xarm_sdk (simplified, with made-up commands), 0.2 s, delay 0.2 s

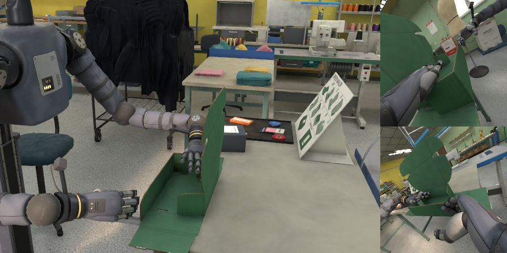R 390 -172 74, 5 93 -37, 100 -3 6, 52, tips 15 13 125, 21 80 126, 4 80 125, -13 81 121, -27 83 110. L 538 84 10, -1 -47 -88, -23 86 -46, 27, tips 52 -105 74, 26 -141 100, 4 -153 102, -18 -145 98, -40 -123 85. Base. Camera 712 -1015 591, -15 93 -34, 99 17 2
right.set_servo_cartesian([390.1, -171.7, 73.7, 170.2, -67.9, 97.2])
right.set_gripper_position(460)
right.move_thumb(14.7, 13.1, 124.5)
right.move_index(21.1, 80.0, 125.6)
right.move_middle(4.4, 80.2, 125.4)
right.move_ring(-12.6, 80.6, 121.2)
right.move_little(-27.4, 83.0, 109.6)
left.set_servo_cartesian([537.9, 84.3, 10.4, -152.6, -6.7, -168.1])
left.set_gripper_position(239)
left.move_thumb(52.3, -105.0, 73.7)
left.move_index(26.2, -141.0, 100.2)
left.move_middle(4.4, -152.9, 101.6)
left.move_ring(-17.9, -144.7, 97.9)
left.move_little(-40.1, -123.1, 85.2)
base.move(0.0, 0.0, 0.0)

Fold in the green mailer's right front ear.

right.set_servo_cartesian([440.3, -161.6, 57.1, 179.3, -72.0, 86.6])
right.move_thumb(14.8, 13.7, 124.3)
right.move_index(21.0, 79.5, 125.4)
right.move_middle(3.9, 80.6, 125.4)
right.move_ring(-12.7, 80.6, 121.2)
right.move_little(-27.4, 82.8, 109.5)
left.set_servo_cartesian([535.0, 83.4, -7.6, -151.5, -7.9, -168.4])
left.set_gripper_position(241)
left.move_thumb(51.1, -105.0, 73.7)
left.move_index(26.4, -143.2, 97.1)
left.move_middle(4.5, -152.8, 102.4)
left.move_ring(-18.0, -144.9, 97.7)
left.move_little(-40.5, -123.8, 84.5)
base.move(0.1, 0.0, 0.0)
